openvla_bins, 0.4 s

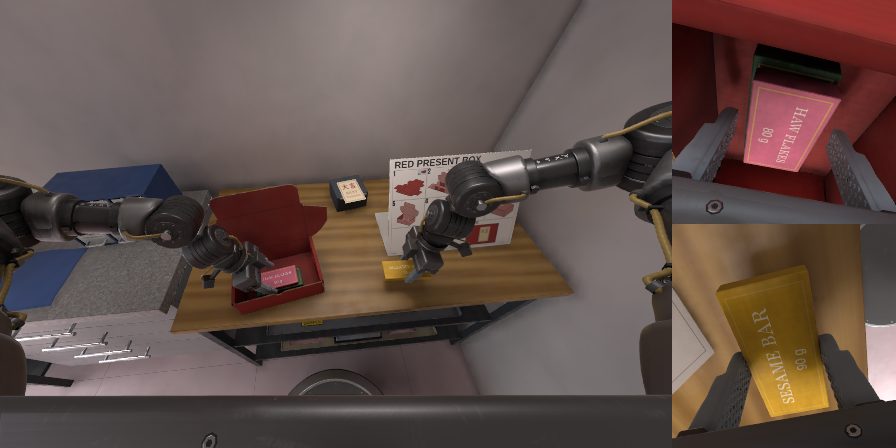R 196 123 618, -17 64 75, 4 76 -64, 55. L -185 151 631, 39 50 77, -27 -74 61, 72. Base. Head 0 50. Camera 626, 0 -64 -77

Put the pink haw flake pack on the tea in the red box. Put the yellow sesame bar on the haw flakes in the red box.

47 114 109 128 120 118 120 124 104 84 127 129 128 167 128 128 128 128 128
